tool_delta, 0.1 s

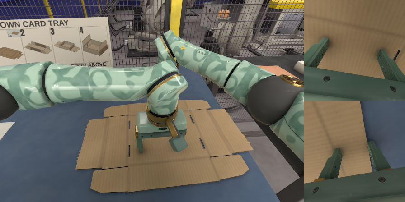R 55 368 427, 2 100 -6, -11 6 99, 50. L 22 367 240, 0 100 0, -100 0 -10, 94. Base. Head -3 40. Camera 382, 0 64 77, 100 0 0

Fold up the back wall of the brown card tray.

R501499496500500500499 L499500503500500500501 B500500500
